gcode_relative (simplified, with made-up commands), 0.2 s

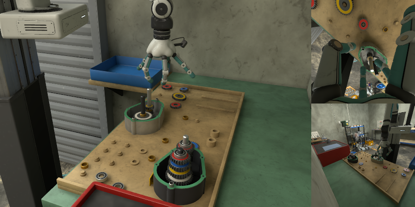R 483 -6 159, -2 1 -100, -35 -94 0, 67, tips 0 -42 146, 112 -36 129, 24 33 146, -24 33 146, -109 -35 133. Base. Camera 527 -1002 527, -6 90 -43, 100 6 0

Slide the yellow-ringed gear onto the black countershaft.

G91 G1 X21.5 Y35.8 Z-18.8 A0.5 B1.1 C-5.7 S71.9
